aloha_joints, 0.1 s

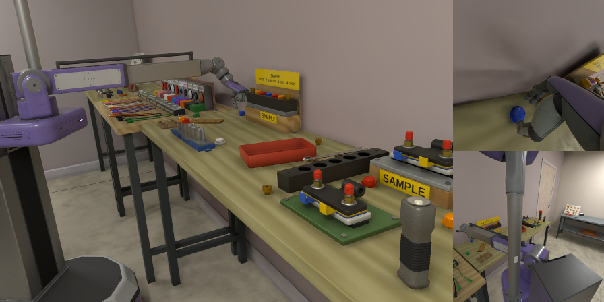R joints -38 89 327 -32 -69 62, 798 479 45, 0 0 -100, 96 -30 0, 43, tips 15 18 122, 24 76 123, 7 77 123, -9 31 78, -18 32 70. Torso joints 668. Base. Camera 1025 -1361 387, -17 94 -29, 99 15 -8
[-0.662, 1.548, 0.327, -0.561, -1.200, 1.077, 0.46, 0.015, 0.018, 0.122, 0.024, 0.076, 0.123, 0.007, 0.077, 0.123, -0.009, 0.031, 0.078, -0.018, 0.032, 0.070, 0.668, 0.000, 0.000, 0.000]

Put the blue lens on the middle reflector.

[-0.661, 1.531, 0.327, -0.565, -1.184, 1.086, 0.47, 0.014, 0.018, 0.122, 0.024, 0.077, 0.123, 0.007, 0.077, 0.123, -0.009, 0.031, 0.078, -0.018, 0.032, 0.071, 0.668, 0.000, 0.000, 0.000]
